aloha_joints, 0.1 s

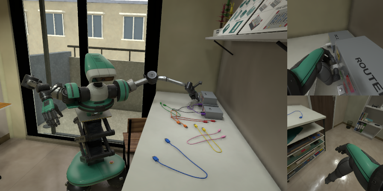R joints 84 130 -46 138 116 -48 45, 417 -336 72, 15 44 -88, 94 -34 -1, 96, tips 15 -12 123, 21 106 124, 4 106 125, -13 107 122, -28 104 102. L joints 2 117 -17 55 -96 64 -49, 411 866 32, 36 44 -82, 78 -63 1, 10, tips 16 -29 106, 18 -64 108, 7 -45 64, -10 -43 57, -22 -42 52. Torso joints 93. Base. Camera 1568 -481 568, -81 51 -29, 52 85 5
[0.035, 2.050, -0.289, 0.960, -1.676, 1.120, -0.858, 0.11, 0.016, -0.029, 0.106, 0.018, -0.064, 0.108, 0.007, -0.045, 0.064, -0.010, -0.043, 0.057, -0.022, -0.042, 0.052, 1.473, 2.270, -0.811, 2.407, 2.019, -0.843, 0.787, 1.00, 0.015, -0.012, 0.123, 0.021, 0.106, 0.124, 0.004, 0.106, 0.125, -0.013, 0.107, 0.122, -0.028, 0.104, 0.102, 0.093, 0.000, 0.000, 0.000]

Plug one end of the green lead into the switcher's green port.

[0.097, 2.094, -0.307, 0.967, -1.648, 1.192, -0.891, 0.10, 0.017, -0.030, 0.106, 0.018, -0.065, 0.108, 0.007, -0.043, 0.071, -0.010, -0.042, 0.061, -0.022, -0.041, 0.054, 1.473, 2.270, -0.812, 2.407, 2.019, -0.843, 0.786, 1.00, 0.015, -0.012, 0.123, 0.021, 0.106, 0.124, 0.004, 0.106, 0.125, -0.013, 0.107, 0.122, -0.028, 0.104, 0.102, 0.093, 0.000, 0.000, 0.000]
